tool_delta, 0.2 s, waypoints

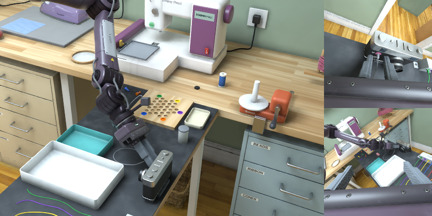R -394 460 704, 71 40 58, 50 29 -81, 110. L -3 766 867, 60 60 -53, -38 -37 -85, 23. Camera 1579, 2 56 83, 100 -3 0

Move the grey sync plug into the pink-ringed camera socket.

R500500500500500500500 L500500497500500500500
